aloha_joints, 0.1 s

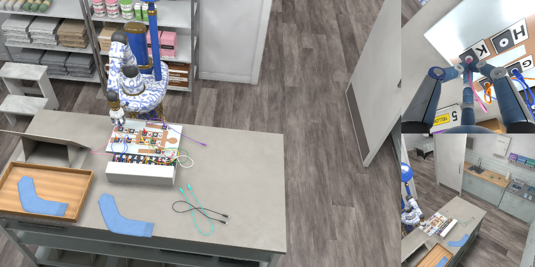R joints -6 14 -9 128 4 39 -32, 402 -12 71, -1 0 -100, 89 45 -1, 1, tips 0 -7 146, 8 5 146, -7 4 146. Torso joints 526. Base. Camera 1869 645 1796, -64 -6 -76, -11 99 1
[-0.106, 0.246, -0.157, 2.234, 0.064, 0.674, -0.566, 0.00, 0.000, -0.007, 0.146, 0.008, 0.005, 0.146, -0.007, 0.004, 0.146, 0.526, 0.000, 0.000, 0.000]

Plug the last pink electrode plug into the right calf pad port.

[-0.106, 0.248, -0.157, 2.234, 0.065, 0.672, -0.567, 0.18, 0.000, 0.015, 0.131, -0.022, -0.013, 0.122, 0.020, -0.011, 0.122, 0.526, 0.000, 0.000, 0.000]
